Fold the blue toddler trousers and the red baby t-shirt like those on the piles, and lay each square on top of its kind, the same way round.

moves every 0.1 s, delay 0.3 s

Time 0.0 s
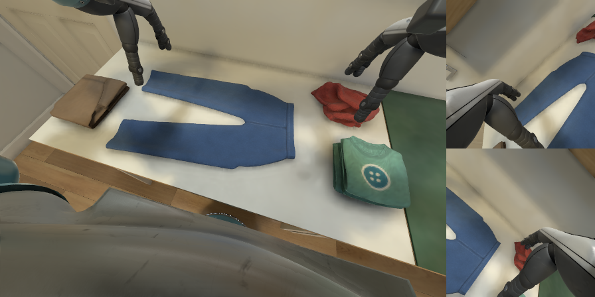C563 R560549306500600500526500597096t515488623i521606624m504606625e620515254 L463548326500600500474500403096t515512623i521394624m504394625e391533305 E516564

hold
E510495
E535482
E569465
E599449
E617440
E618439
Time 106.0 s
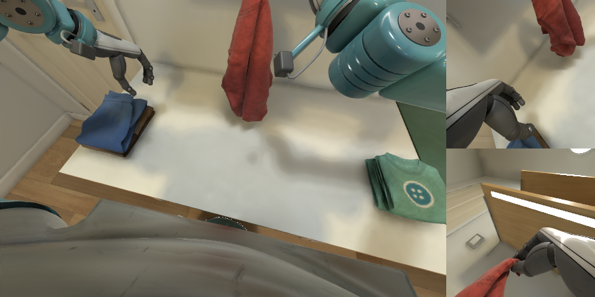C561 R519517344467535588487406532000t515538625i521551626m504550625e609535276 L442570338496600492456491411042t515481624i521425625m504424625e373529279 E512562

hold
hold
hold
hold
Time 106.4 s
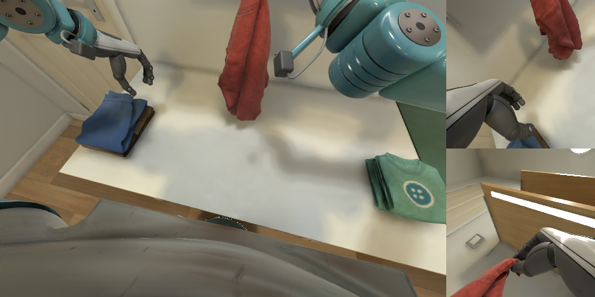C561 R519517344467535588487406532000t515538625i521551626m504550625e609535276 L442570338496600492456491411042t515481624i521425625m504424625e373529279 E512562

hold
hold
hold
hold
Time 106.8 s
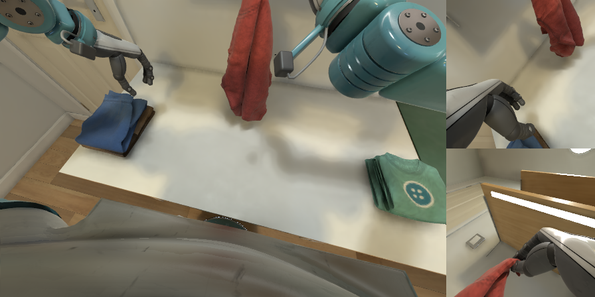C561 R519517344467535588487406532000t515538625i521551626m504550625e609535276 L442570338496600492456491411042t515481624i521425625m504424625e373529279 E512562

hold
hold
hold
hold
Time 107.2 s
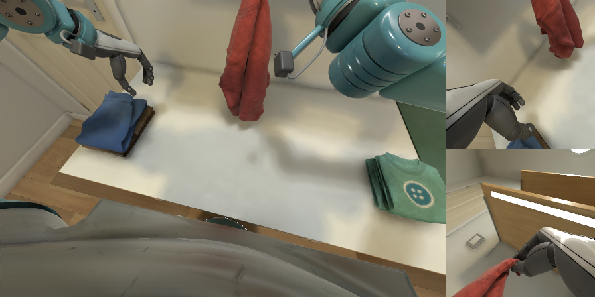C561 R519517344467535588487406532000t515538625i521551626m504550625e609535276 L442570338496600492456491411042t515481624i521425625m504424625e373529279 E512562

hold
hold
hold
hold
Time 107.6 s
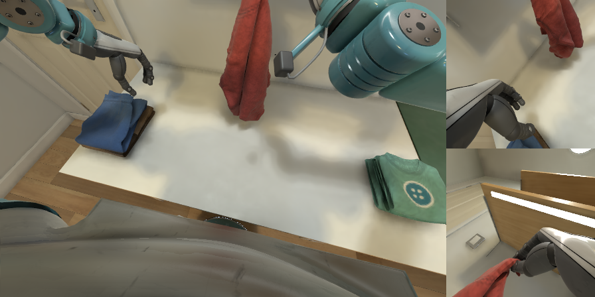C561 R519517344467535588487406532000t515538625i521551626m504550625e609535276 L442570338496600492456491411042t515481624i521425625m504424625e373529279 E512562

R503507498499498499500 L502500499
R507513497497496499500 L504500499501501500500
R509517496495495499500 L505499499
R509517496495494498500 L505499499500501500500
R509517495495494498500 L505500499
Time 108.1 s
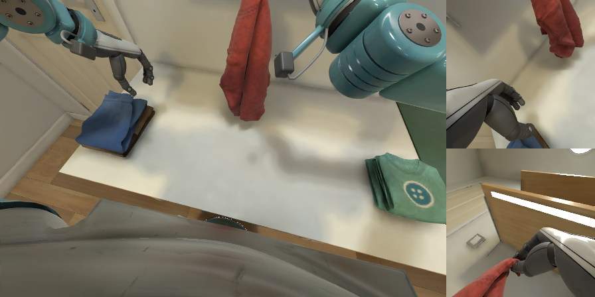C561 R520518343466535587487406533000t515538625i521551626m504550625e610535276 L442570338496600492456491411042t515481624i521425625m504424625e373529279 E512562

R510517495495495498500e514499484 L505500499
R511517495495496497500 L505499499500501500500
R512517494495496497500 L506499499
R514516492495496497500 L506500499500501500500
